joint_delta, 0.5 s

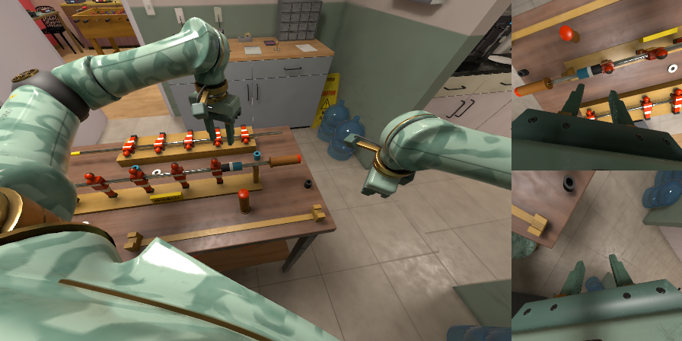R joints 97 32 -96 112 101 -106 32, 490 -129 155, 36 -11 -93, 92 -10 37, 45. L joints 91 59 -75 114 138 -126 105, 423 278 212, -1 0 -100, -8 100 0, 45. Torso joints 371. Base. Head 25 50. Camera 124 32 522, 58 27 -77, 43 -91 0

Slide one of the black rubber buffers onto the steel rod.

R481416491476468481353500 L500500500500500500500501 B500500500 E499500
